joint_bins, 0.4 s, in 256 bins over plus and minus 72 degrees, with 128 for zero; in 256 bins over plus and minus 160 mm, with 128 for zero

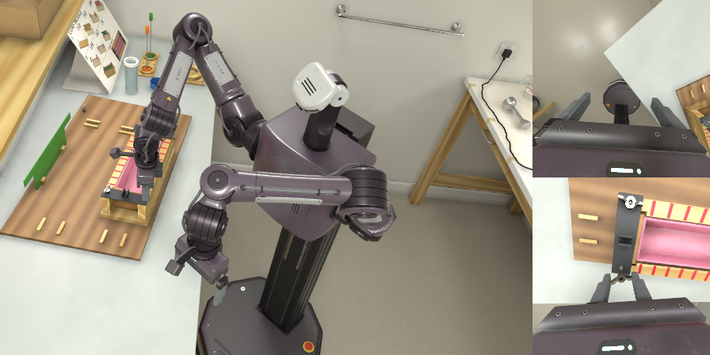R joints 6 128 -11 136 -59 23 -1, 319 -361 149, 0 0 -100, -68 -73 0, 37. L joints 143 6 -127 79 -74 57 154, 509 52 328, 0 0 -100, 0 -100 0, 110. Torso joints 729. Base. Camera 990 458 1280, -61 -38 -69, -65 74 17

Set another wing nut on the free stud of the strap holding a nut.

128 128 128 128 128 128 128 0 128 128 128 128 128 128 128 255 128 128 128 128
